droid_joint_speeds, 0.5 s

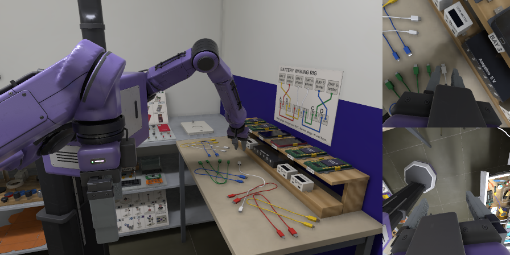R joints 136 106 75 142 -4 -159 86, 278 -360 315, 0 0 -100, 42 -91 0, 94. L joints 121 -9 -34 108 54 -13 19, 457 503 98, 12 44 -89, 96 -28 0, 29. Torso joints 773. Base. Camera 479 -655 556, -22 93 -30, 97 22 -1

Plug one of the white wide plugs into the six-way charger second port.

[-0.01, 0.00, 0.01, 0.01, 0.01, 0.00, 0.01, 0.00, -0.59, -0.17, -0.25, -0.40, 0.13, -0.39, 0.97, 0.69, 0.000, 0.000, 0.000, 0.000]
